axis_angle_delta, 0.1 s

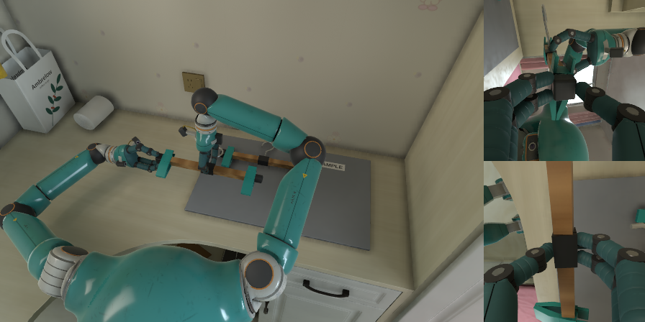R 455 -57 202, -8 4 -100, 98 -18 -9, 20, tips 0 -18 145, 12 19 146, -12 19 146. L 487 109 192, -20 -96 18, -4 19 98, 22, tips 0 20 145, 12 -19 146, -12 -19 146. Base. Camera -222 -209 987, 67 5 -74, 6 -100 -1

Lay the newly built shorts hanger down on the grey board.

right position: 0.0 0.0 0.0; gripper: 0.5; thumb: 0.0 2.4 -1.2; index: 0.0 -2.0 -0.8; middle: 0.0 -1.9 -0.7
left position: 0.0 0.3 0.0; rotation: -0.99 0.12 -0.01 0.6; gripper: 2.6; thumb: 0.0 0.2 0.0; index: 0.0 -0.3 0.0; middle: 0.0 -0.3 0.0
base: 0.0 0.0 0.0
